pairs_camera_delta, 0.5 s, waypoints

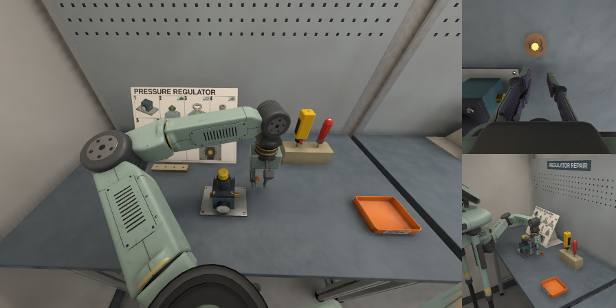R 98 97 541, 0 74 67, 100 2 -2, 30. Base. Camera 484, 0 -74 -67

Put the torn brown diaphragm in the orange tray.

position x=-5 y=-34 z=+39 rotation rx=-0.1 ry=-0.1 rz=-0.1 grip=+1 | base forward=+0 left=+0 turn_left=+0.0
